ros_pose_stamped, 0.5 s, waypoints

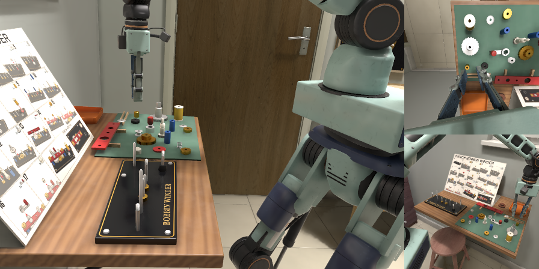R 383 -460 885, -1 1 -100, 16 99 1, 28. Base. Camera 689 492 1137, -46 -81 -35, -88 47 7
pose: {position: {x: 0.3833, y: -0.4603, z: 0.8854}, orientation: {x: -0.079, y: -0.997, z: -0.005, w: 0.004}}
gripper: {position: 0.0285}
base: {forward: 0.0000, left: 0.0000, turn_left: 0.000}

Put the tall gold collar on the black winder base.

pose: {position: {x: 0.3795, y: -0.4758, z: 0.8550}, orientation: {x: -0.129, y: -0.992, z: -0.002, w: 0.000}}
base: {forward: 0.0000, left: 0.0002, turn_left: 0.000}
